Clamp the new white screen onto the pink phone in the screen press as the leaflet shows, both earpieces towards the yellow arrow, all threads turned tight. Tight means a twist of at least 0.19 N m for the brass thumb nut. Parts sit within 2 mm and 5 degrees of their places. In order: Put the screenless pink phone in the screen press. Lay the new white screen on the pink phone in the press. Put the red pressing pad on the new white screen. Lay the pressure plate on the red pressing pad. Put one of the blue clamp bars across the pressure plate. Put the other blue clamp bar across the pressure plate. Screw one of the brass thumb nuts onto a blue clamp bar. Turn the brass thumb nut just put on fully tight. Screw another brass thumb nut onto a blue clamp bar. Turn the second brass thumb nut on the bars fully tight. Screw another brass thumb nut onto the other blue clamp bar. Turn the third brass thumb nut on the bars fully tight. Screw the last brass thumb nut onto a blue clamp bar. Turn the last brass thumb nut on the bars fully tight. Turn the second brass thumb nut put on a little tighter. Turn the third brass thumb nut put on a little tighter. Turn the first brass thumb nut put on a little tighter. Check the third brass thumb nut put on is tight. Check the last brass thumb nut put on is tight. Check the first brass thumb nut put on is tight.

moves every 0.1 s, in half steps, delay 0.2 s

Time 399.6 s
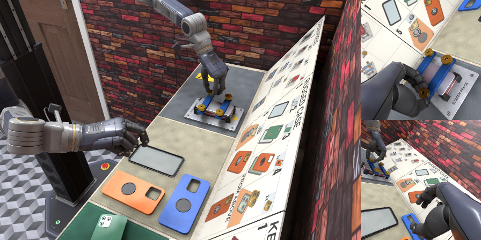C541 R466620367550585515581447525038t515520625i524573625m506573625r490540566l479539559e373623400 L522639452500600500436500576017t517470624i526438626m506439625r490458557l478459552e464578538

Lt500501500i500499500m500499500
Lt500502500i500498500m500498500r500501501
Lt500503500i500497500m500497500
Lt500504500i500495500m500495500l500500501
Lt499507500i499491499m500490500r500500503l500501504
Lt498505500i498493499m500492500r500501504l500501503
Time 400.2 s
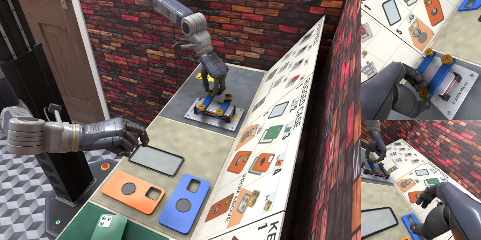C541 R466620367550585515581447525038t515520625i524573625m506573625r490540566l479539559e373623400 L522639452500600500436500577024t517474624i526435626m506436625r490459558l478459552e464578538

L498498499t498502500i498496499m500495500
Lm500499500r500501503l501502503
hold
Li500501500r500500502l501501503
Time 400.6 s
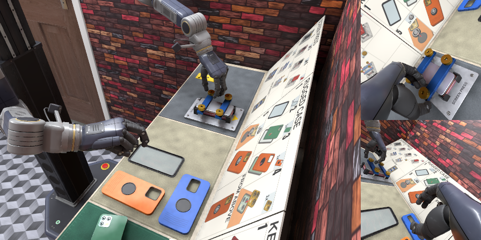C541 R466620367550585515581447525038t515520625i524573625m506573625r490540566l479539559e373623400 L522639452500600500436500577035t515478624i524428625m506428625r490460562l478460555e465577538

Lr500500502
hold
Ll500500501
L498498499500492500500r500499501
L496500499500464500500
L496500499500438500500
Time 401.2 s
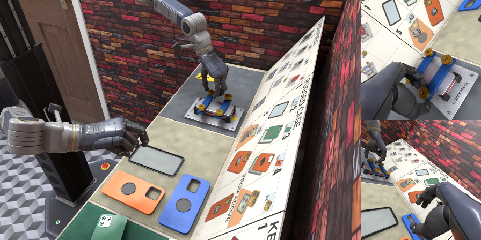C541 R466620367550585515581447525038t515520625i524573625m506573625r490540566l479539559e373623400 L522639452500600500435500576034t515478624i524429625m506428625r490461565l479461559e464578538

L498496499500420500500
L500496500500408500500e498570443
L500498500501418498500
L498498499501456498500
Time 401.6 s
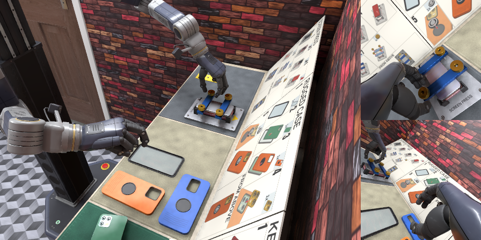C541 R466620367550585515581447525038t515520625i524573625m506573625r490540566l479539559e373623400 L522639452499600500411499545034t515478624i524429625m506428625r490460566l479461559e461588534

L498498499501488498500
hold
hold
L497500500500500500500t500496500i500504500m500505500
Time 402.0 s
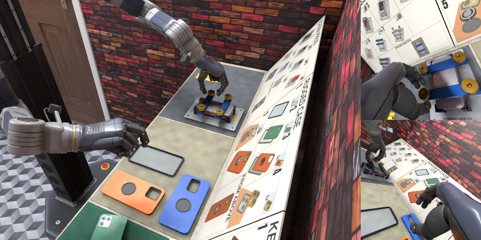C541 R466620366550585515581447525038t515520625i524573625m506573625r490540566l479539559e373622400 L522639452500600500400500509034t515478624i524429625m506428625r490460566l479461559e462595526

hold
Lm500505500
Lt500497500i500504500m500505500
Lt500497500i500504500m500505500
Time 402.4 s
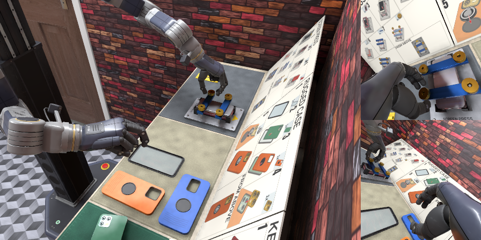C541 R466620366550585515581447525038t515520625i524573625m506573625r490540566l479539559e373623400 L522639452500600500400500509027t515475624i524432625m506432625r490460566l479461559e462595526

Lt500497500m500505500
Lt500501500i500504500m500505500
L498498499i500499500m500505500
Lt500489498i499504499m500505498
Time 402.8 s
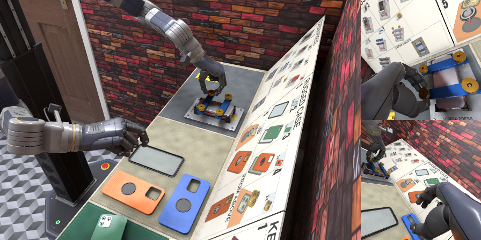C541 R466620367550585515581447525038t515520625i524573625m506573625r490540566l479539559e373623400 L522639452500600500400500509021t515473624i524436625m506437626r490460566l479461559e462595526

Lt502475492i498510497m500510495r500500497l500499498
Lt503472490i498512496m500512493l501500497
Lt503477492i498510497m500511494
L498498499500520500500t503476492i498512496m499513494r500500497l501499497
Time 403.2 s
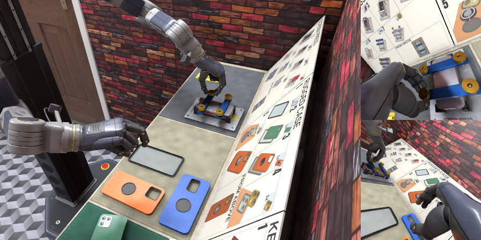C541 R466620367550585515581447525038t515520625i524573625m506573625r490540566l479539559e373623400 L522639452500600500400500509018t515471624i524437625m506439625r490460564l479461558e462595526

L498498499500560500500t503475491i498513496l500500498e500452546
L497498498500586500500t502474491r500500497l500500498
L496498499500588500500r499500497l500500498
L497498498499580502500t498473490i498514495m500512494l500499498
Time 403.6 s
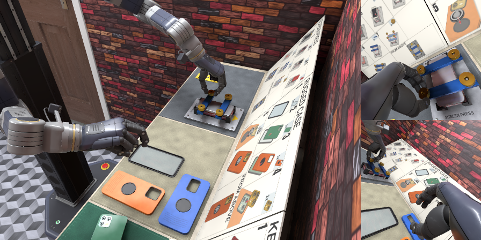C541 R466620367550585515581447525038t515520625i524573625m506573625r490540566l479539559e373623400 L522639452500600500407500537017t518470624i523437625m506440625r491460561l479461555e462586534

L497498498498554499500t497471488i498517494m500514493r500499497l500499498
L497498498498522499500t497469487i498518493r500499498
Lt496468486m500514493l500499499
Lr500499499l500499499
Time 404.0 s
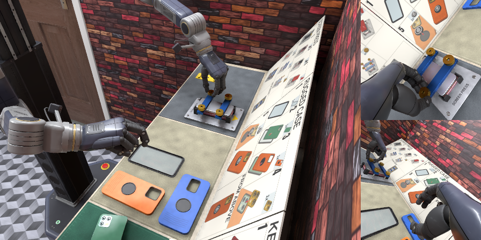C541 R466620367550585515581447525038t515520625i524573625m506573625r490540566l479539559e373623400 L522639452500600500435500576016t520470624i524437625m505441625r490460558l479460552e465576538

Lt498472488i497516494m500513494
Lt498486496i498507498m500506498
Lt500501500i500499500m500499500r500501500l500501501
Lt500502500i500498500m500498500
Lt500503500i500497500m500497500
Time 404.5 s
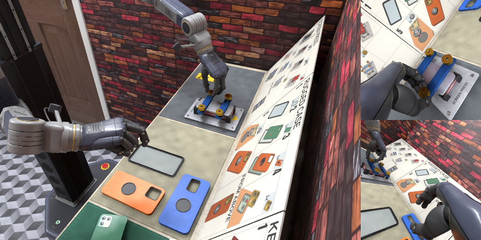C541 R466620367550585515581447525038t515520625i524573625m506573625r490540566l479539559e373623400 L522639452500600500435500576017t520470624i525436625m505440625r490459557l478459551e465576538

L497498498t500503500i500496500m500497500
Lt498507500i500493500m500490500r500500503l501500502
Lt497505500i499495500m501489500r500501504l501502503
Lt496503500m501493500r499499505l501501505
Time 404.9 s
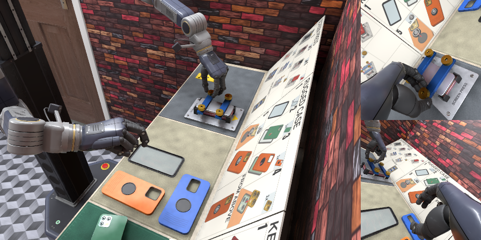C541 R466620367550585515581447525038t515520625i524573625m506573625r490540566l479539559e373623400 L522639452500600500436500576024t520474624i525433625m505437625r490460557l478460552e465576538

Lr500500505
Lt498500500l500500503
Lr500500502
Lt499500500r500500502l500500502
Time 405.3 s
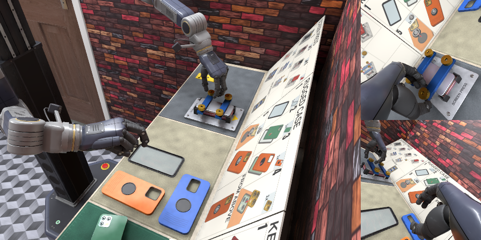C541 R466620367550585515581447525038t515520625i524573625m506573625r490540566l479539559e373623400 L522639452500600500436500576034t516478624i524429625m506428625r490460564l479461558e465576538

hold
Lr500500502
hold
L497500500500478500500
L496500499500448500500
L497498498500430500500
L498496499501416498500
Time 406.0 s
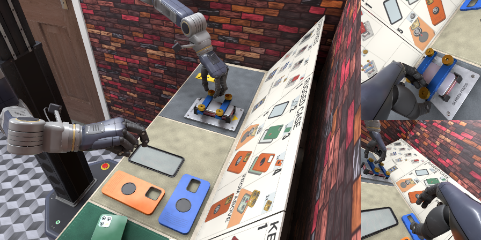C541 R466620367550585515581447525038t515520625i524573625m506573625r490540566l479539559e373623400 L522639452499600500427499568034t515478624i524429625m506428625r490460566l479461559e464580537

L500496500501406498500e504570439
L500498500501434498500
hold
hold
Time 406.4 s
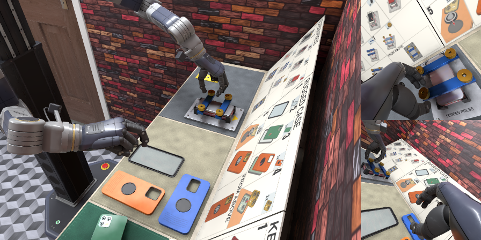C541 R466620366550585515581447525038t515520625i524573625m506573625r490540566l479539559e373622400 L522639452500600499401500514034t515478624i524429625m506428625r490460566l479461559e463593527

L496498502500500500500
hold
Lt500497500i500503500m500503500
Lt500495500i500505500m500505500
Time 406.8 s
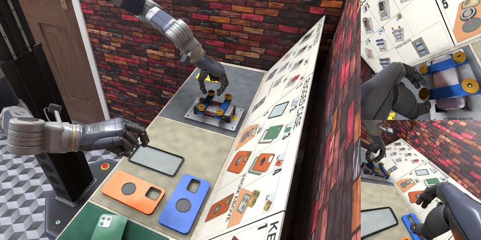C541 R466620367550585515581447525038t515520625i524573625m506573625r490540566l479539559e373622400 L522639452500600500400500509034t515478624i524429625m506428625r490460566l479461559e463594527

L498500499
Lt500496500i500505500m500505500
Lt500496500i500505500m500505500
Lt500501500i500505500m500505500
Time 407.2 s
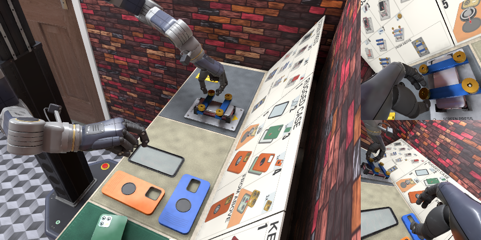C541 R466620366550585515581447525038t515520625i524573625m506573625r490540566l479539559e373622400 L522639452500600500400500509026t515474624i524433625m506432625r490460566l479461559e463594527

Li500505500m500505500
Li500500499m500505500
Li500499500m500505500
Lt501490498i499506498m500504498r500500499
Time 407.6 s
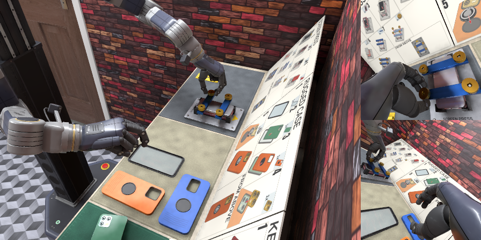C541 R466620366550585515581447525038t515520625i524573625m506573625r490540566l479539559e373622400 L522639452500600500400500509022t515474624i524437626m506438625r490460566l479461559e463594527

Lt502481495i498511497m500507496r500500497l501500497
Lt501483496i498510498
L497498498500504500500t501481495i498510497m499509496r500500497
L497498498500538500500t502478493i498512496m499510495r500500497l501500497
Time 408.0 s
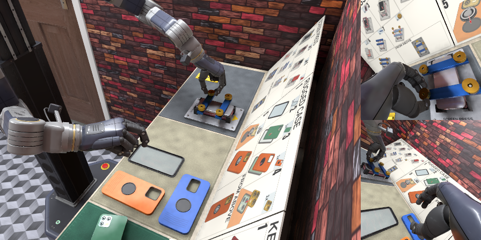C541 R466620366550585515581447525038t515520625i524573625m506573625r490540566l479539559e373622400 L522639452500600500400500509018t515472624i524438625m506440625r490460564l479461558e463594527

L497500498500578500500t502477492i498513495m499511495r500500497e498440555
L496500499500590500500r500500497
L496498499500584500500t500474490i498515494m500511495r500500497l500500498
L497498498500570500500t498471488i497519493m500513494l500500498
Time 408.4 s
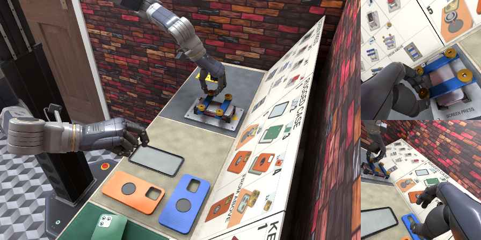C541 R466620367550585515581447525038t515520625i524573625m506573625r490540566l479539559e373623400 L522639452500600500411500545017t518471624i524438626m505441624r491460561l480461555e463583535

L497498498498538499500t497470487i497521492m500513493r500499497
Lt495469487l500499499
Lm501511494l500499499
L497498498500502500500t494470487r499499499
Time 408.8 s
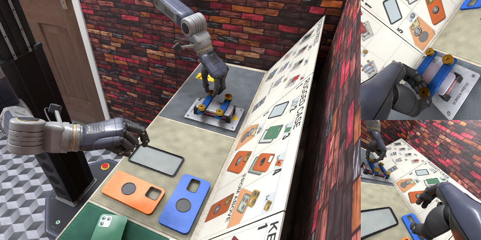C541 R466620367550585515581447525038t515520625i524573625m506573625r490540566l479539559e373623400 L522639452500600500435500576015t521470624i524437626m504442624r491460558l479461553e466574538

hold
Lt493469487r499499499l500499499
Lt496480493i497513496m500508497
Lt499495499i499503499m500502499l500500501
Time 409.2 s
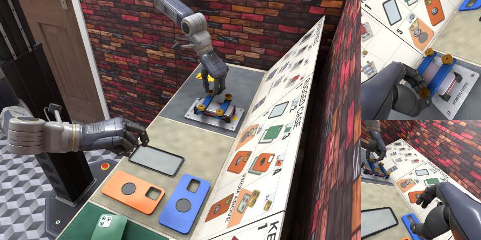C541 R466620367550585515581447525038t515520625i524573625m506573625r490540566l479539559e373623400 L522639452500600500435500576015t520470624i525438626m506442624r490459557l479460552e466574538

Lt500501500i500499500m500499500r501501501l500501501
Lt500502500i500498500m500498500
Lt499503500i500497500m500497500
L496498499t499505500i500494500m500493500r500500501
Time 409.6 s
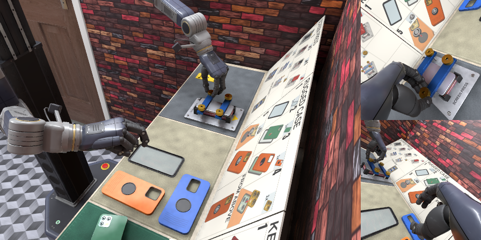C541 R466620367550585515581447525038t515520625i524573625m506573625r490540566l479539559e373623400 L522639452500600500435500576019t521472624i525436626m505440625r490459557l478460552e466574538

Lt496508500i500493500m500489500r500501502l501501504
Lt496504500i499495500m501489500r499499505l501501503
Lt496502500m501494500r499500504
Lt497499500m501499500r500500503l500500502
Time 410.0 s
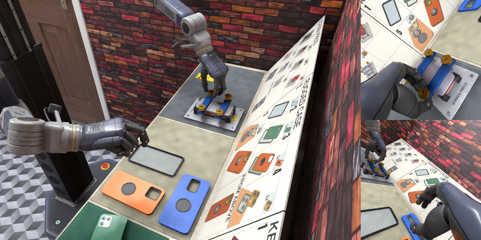C541 R466620367550585515581447525038t515520625i524573625m506573625r490540566l479539559e373623400 L522639452500600500436500577033t519478624i525430626m505431625r491460559l479461554e466574538

Lr500500502
Lr500499503l500500502
Lr500500502l500500502
Lr500500502
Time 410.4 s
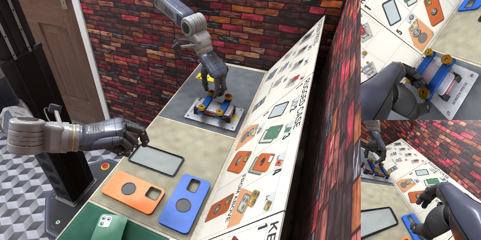C541 R466620367550585515581447525038t515520625i524573625m506573625r490540566l479539559e373623400 L522639452500600500436500577035t515478624i524428626m506428625r490459563l479461557e466574538

Ll500500502
L498498499500490500500r500500501
L496500499502464501500
L496500499502438501500
L498498499500422500500
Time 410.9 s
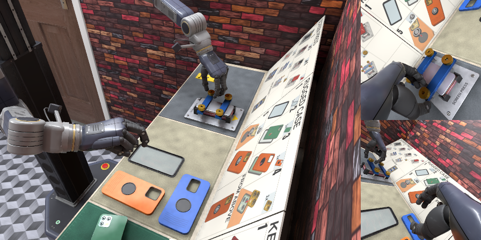C541 R466620367550585515581447525038t515520625i524573625m506573625r490540566l479539559e373623400 L522639452500600500431500572035t515478624i524428626m506428625r490459565l478461559e465577538

L500496497500408497500e498576447
L500496500500418497500
L500498500501456498500
hold
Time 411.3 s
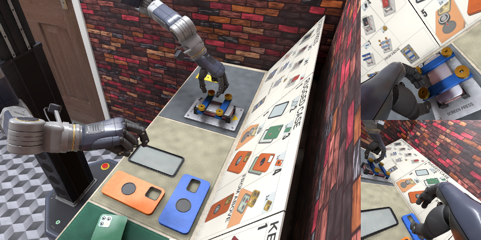C541 R466620367550585515581447525038t515520625i524573625m506573625r490540566l479539559e373623399 L522639452500600499402500520035t515478624i524428626m506428625r490459566l478461559e463592529

L497498500
L497498500500500500500
L497498500t500496500i500507499m500504500
hold
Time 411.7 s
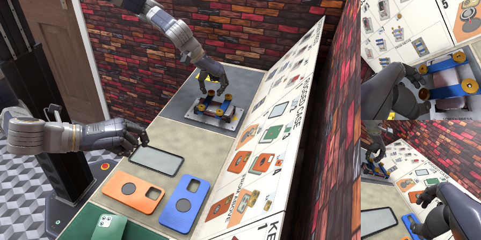C541 R466620367550585515581447525038t515520625i524573625m506573625r490540566l479539559e373623400 L522639452500600500400500509035t515478624i524428626m506428625r490459566l478461559e464593527

Lt500496500
Lt500496500i500505500m500504500
Lm500504500
Lt500496500i500504500
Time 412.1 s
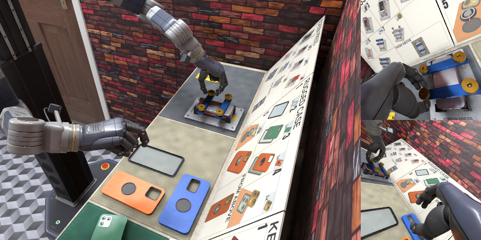C541 R466620366550585515581447525038t515520625i524573625m506573625r490540566l479539559e373623399 L522639452500600500400500509025t515474624i524435625m506432625r490459566l478461559e464593527

Lt500502500i500499500m500504500
Lm500504501
Lm500504501
Lt500499500i500501500m500499500
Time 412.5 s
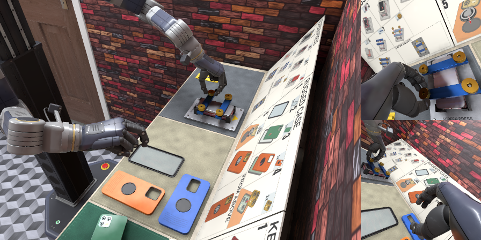C541 R466620366550585515581447525038t515520625i524573625m506573625r490540566l479539559e373623399 L522639452500600500400500509022t515474624i524436626m506437625r490459566l478461559e464593527

Lt501486497i499506498m500504497r500500499l501500499
Lt502474492i498513496m499510494r500500497l501499497
Lt502472490i498513495m499512494
Lt502477492i498512496m499510496r500500497
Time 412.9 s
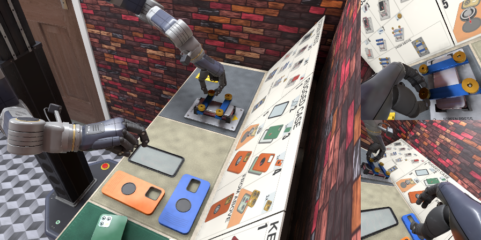C541 R466620367550585515581447525038t515520625i524573625m506573625r490540566l479539559e373623399 L522639452500600500400500509018t515471624i524437625m506438624r490459565l479461558e464593527

L498498499500520500500t502477492i498512496m500511496r500500497l500500498
L498498499500560500500t502476492i498513496l500500498e496454544
L498500499500586500500t502474490r500500497l500500498
L497500498500586500500t500470488i497516495m500511495r500500497l500499498
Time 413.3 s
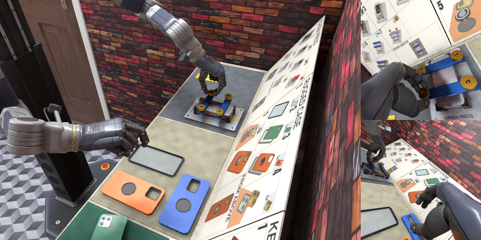C541 R466620366550585515581447525038t515520625i524573625m506573625r490540566l479539559e373623399 L522639452499600500404499529017t518471624i524437625m506440624r490459561l479460555e463588532

L493498495499580502500t501468486i496519493m499511495l500499498
L495496494498556499500t499469486i496520492m500510495r500499497l500499498e520442514
L495496494498524499500t496470487i497522491l500499498e510474502
Lm501507496
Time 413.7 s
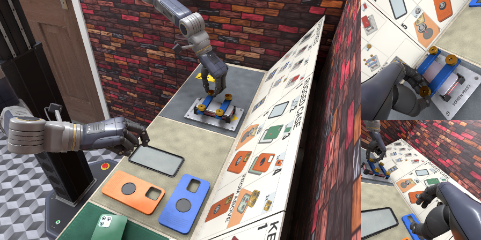C541 R466620367550585515581447525038t515520625i524573625m506573625r490540566l479539559e373623400 L523639453500600501433499575014t521469624i523435626m505444623r490459558l478459553e467573538

L493496493t494469486r499499499l500499499
Lt501472489i496521492
L489496492499502502500t506490497i498509497m500501499
Lt507510504i500498501m500497502r501501500
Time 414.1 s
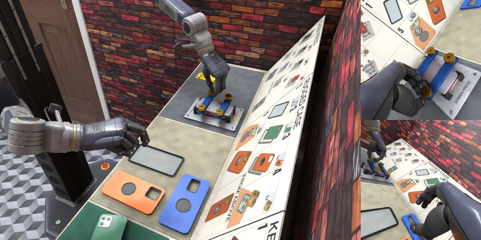C541 R466620367550585515581447525038t515520625i524573625m506573625r490540566l479539559e373622400 L524639453500600500435500576003t507460620i525437625m506447622r490458556l478458551e467572538

Lt507512504i500496501m500496502l500501500
Lt507512503i500495500m500495501
Lt508509502i500495500m500495501
Lt506510501i500493500m500488501r500501502l501501502
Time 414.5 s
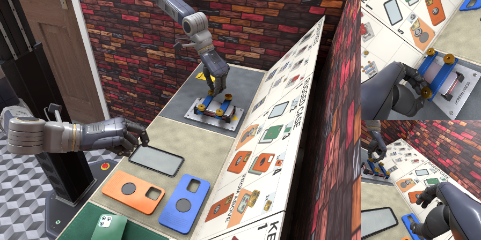C541 R466620367550585515581447525038t515520625i524573625m506573625r490540566l479539559e373622400 L523639453500600500436500577016t509469623i525434626m506442624r491459556l478459551e467572538

Lt505509501i499495500m500487501r499501506l501501505
Lt502506501i499498500m500487501r499501505l501501505
L497500500t500501500m500495500l500501503
Lt499499500m500500501r500500502l500500502
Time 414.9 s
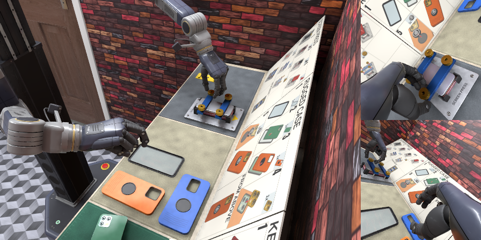C541 R466620366550585515581447525038t515520625i524573625m506573625r490540566l479539559e373622400 L522639452500600500436500577036t516479624i524428626m506428625r490460561l479460555e467572538

Lm500502500r500500502l500500502
Lr500500502
Lm500501500r500500502l500500502
Lr500500502
Lr500500502
L496498499500482500500
L496500499500452500500l501501501
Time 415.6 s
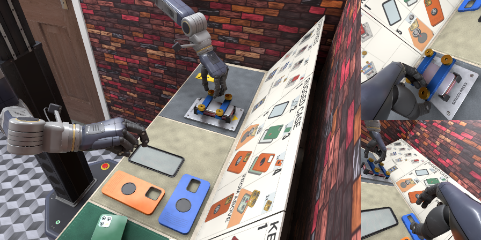C541 R466620367550585515581447525038t515520625i524573625m506573625r490540566l479539559e373622400 L522639452500600500436500577035t515478624i524429626m506428625r490460565l478460559e467572538

L498498499501434498500
L500498497501420498500
L500498497501406498500e502578441
L500496500501428498500
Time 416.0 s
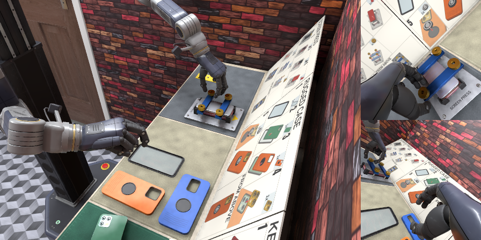C541 R466620367550585515581447525038t515520625i524573625m506573625r490540566l479539559e373622400 L522639452499600500416500554035t515478624i524429626m506428625r490460566l479461560e464580536

L500496500501468498500
L497500500
hold
hold
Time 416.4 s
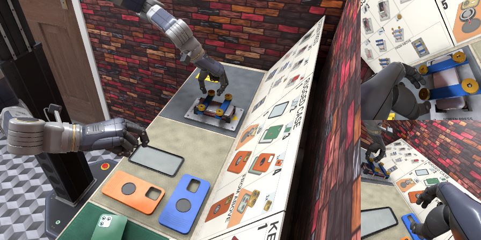C541 R466620366550585515581447525038t515520625i524573625m506573625r490540566l479539559e373622400 L522639452500600500400500508035t515478624i524429626m506428625r490460566l479461560e465591527

hold
L498498499t500496500i500507499m500505500
hold
Lm500505500
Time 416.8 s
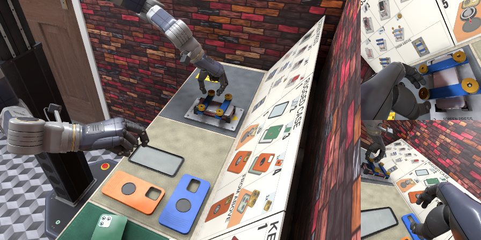C541 R466620366550585515581447525038t515520625i524573625m506573625r490540566l479539559e373622400 L522639452500600500400500509033t515478624i524430626m506429625r490460566l479461560e465591527

Lt500496500i500504500m500505500
Li500504500m500505500
Lt500496500m500505500
Lt500501500i499500500m500505500
